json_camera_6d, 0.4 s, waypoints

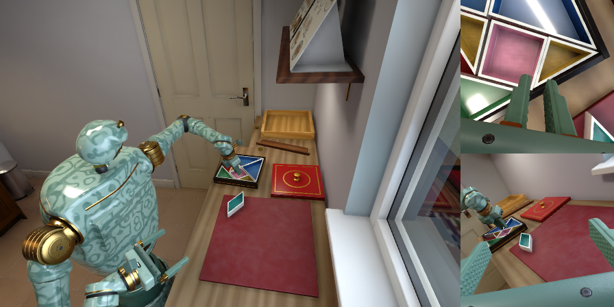R -173 277 768, 71 -38 60, 69 52 -50, 110. L 37 92 1325, 34 67 66, 53 44 -72, 16. Base. Camera 903, -7 -83 -56
{"right": {"position": [-0.173, 0.277, 0.768], "rotation": [0.122, -0.768, -0.629, 0.694, 0.519, -0.499], "gripper": 0.110}, "left": {"position": [0.037, 0.092, 1.325], "rotation": [0.774, -0.598, 0.209, 0.533, 0.437, -0.725], "gripper": 0.016}, "base": [0.000, 0.000, 0.000]}

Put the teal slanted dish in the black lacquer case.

{"right": {"position": [-0.173, 0.278, 0.768], "rotation": [0.122, -0.768, -0.629, 0.694, 0.519, -0.499], "gripper": 0.110}, "left": {"position": [0.030, 0.148, 1.252], "rotation": [0.726, -0.617, 0.304, 0.621, 0.397, -0.676], "gripper": 0.009}, "base": [0.000, 0.000, 0.000]}
